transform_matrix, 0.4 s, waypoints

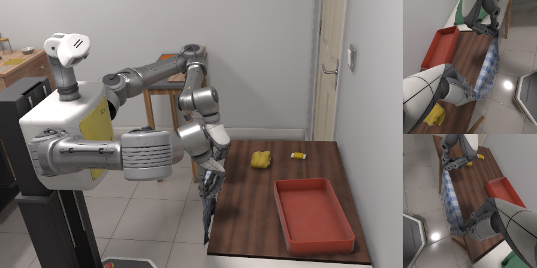R 470 -53 908, -29 -22 -93, 73 58 -36, 0, tips 18 46 135, 26 55 136, 6 53 136, -11 52 132. L 470 159 909, -29 22 -93, -73 58 36, 0, tips 18 -48 135, 23 -57 136, 6 -51 135, -11 -51 132. Base. Camera 670 -1062 1681, -17 86 -47, 99 15 -8
right matrix: -0.617 0.732 -0.287 0.470 0.787 0.576 -0.223 -0.053 0.002 -0.364 -0.931 0.908; gripper: 0.000; thumb: 0.018 0.046 0.135; index: 0.026 0.055 0.136; middle: 0.006 0.053 0.136; ring: -0.011 0.052 0.132
left matrix: -0.620 -0.730 -0.289 0.470 -0.785 0.578 0.223 0.159 0.004 0.365 -0.931 0.909; gripper: 0.000; thumb: 0.018 -0.048 0.135; index: 0.023 -0.057 0.136; middle: 0.006 -0.051 0.135; ring: -0.011 -0.051 0.132
base: 0.000 0.000 0.000

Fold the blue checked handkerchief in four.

right matrix: -0.618 0.767 -0.171 0.552 0.786 0.602 -0.139 -0.054 -0.003 -0.221 -0.975 0.858; thumb: 0.020 0.068 0.125; index: 0.022 0.040 0.130; middle: 0.006 0.046 0.133
left matrix: -0.617 -0.768 -0.173 0.552 -0.787 0.601 0.139 0.160 -0.002 0.222 -0.975 0.859; thumb: 0.020 -0.069 0.126; index: 0.022 -0.041 0.130; middle: 0.006 -0.047 0.132; ring: -0.011 -0.052 0.132
